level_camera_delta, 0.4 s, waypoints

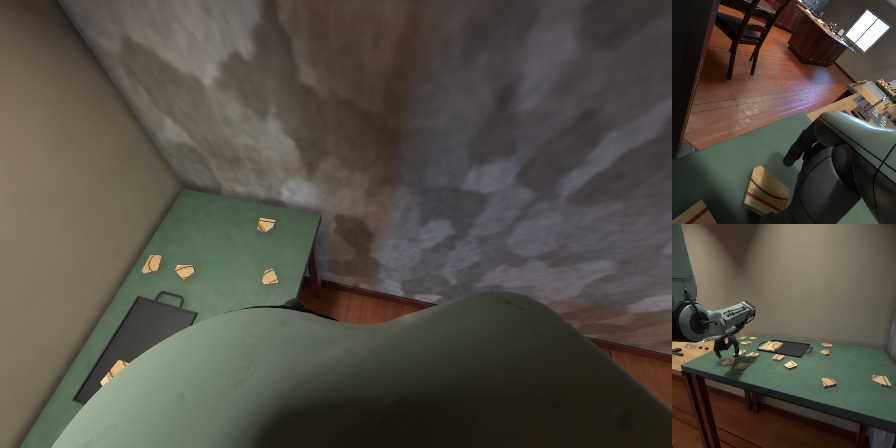R -335 894 -130, 0 100 0, 22 0 -97, 44, tips 19 13 149, 19 99 150, 8 52 89, -13 48 79. Base. Camera 945, 0 85 53, 100 0 0

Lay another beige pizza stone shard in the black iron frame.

R500529500500500500480t500515500i500485500m500500500r500500500 B500500500
